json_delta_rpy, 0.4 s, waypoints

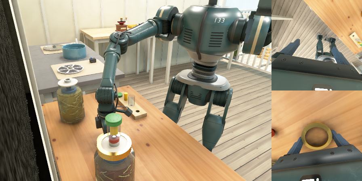R 587 -194 15, 0 1 -100, 65 76 1, 94. L 331 253 437, 0 0 -100, 0 -100 0, 110. Base. Camera 1072 226 568, -76 -46 -45, -53 85 2

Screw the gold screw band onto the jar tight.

{"right": {"position": {"x": 0.0, "y": -0.8, "z": 8.5}, "rotation": {"roll": 0.0, "pitch": 0.0, "yaw": -0.1}, "grip": 0.74}, "left": {"position": {"x": -0.1, "y": 0.0, "z": 0.0}}, "base": {"forward": -0.5, "left": 0.0, "turn_left": 0.0}}
